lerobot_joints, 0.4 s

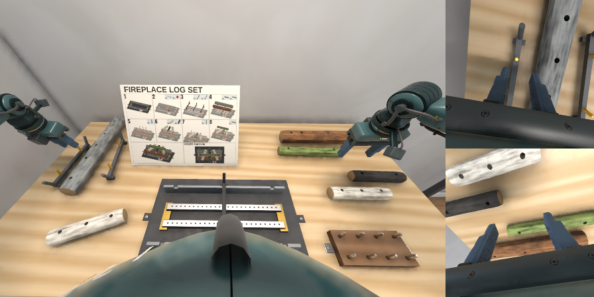R joints 74 71 -75 102 -105 84 32, 476 -400 145, 19 -9 -98, 3 100 -9, 72. L joints 74 65 -83 50 -86 64 -18, 538 598 88, 30 1 -95, -3 -100 -2, 32. Torso joints 398. Base. Head 2 46. Camera 110 3 527, 69 2 -72, 3 -100 0
{"right_j1.pos": 74.0, "right_j2.pos": 70.9, "right_j3.pos": -75.0, "right_j4.pos": 102.2, "right_j5.pos": -105.5, "right_j6.pos": 84.0, "right_j7.pos": 32.4, "right_grip.pos": 65, "left_j1.pos": 74.5, "left_j2.pos": 65.0, "left_j3.pos": -82.7, "left_j4.pos": 50.4, "left_j5.pos": -86.1, "left_j6.pos": 63.8, "left_j7.pos": -18.5, "left_grip.pos": 29, "t1.pos": 398.2, "forward.pos": 0.0, "left.pos": 0.0, "turn_left.pos": 0.0, "pan.pos": 2.0, "tilt.pos": 45.9}

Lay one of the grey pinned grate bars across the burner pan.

{"right_j1.pos": 73.8, "right_j2.pos": 61.4, "right_j3.pos": -72.3, "right_j4.pos": 90.7, "right_j5.pos": -110.8, "right_j6.pos": 83.5, "right_j7.pos": 63.9, "right_grip.pos": 65, "left_j1.pos": 72.2, "left_j2.pos": 62.6, "left_j3.pos": -82.4, "left_j4.pos": 45.7, "left_j5.pos": -84.8, "left_j6.pos": 61.0, "left_j7.pos": -18.0, "left_grip.pos": 29, "t1.pos": 398.3, "forward.pos": 0.0, "left.pos": 0.0, "turn_left.pos": 0.0, "pan.pos": 2.0, "tilt.pos": 45.9}
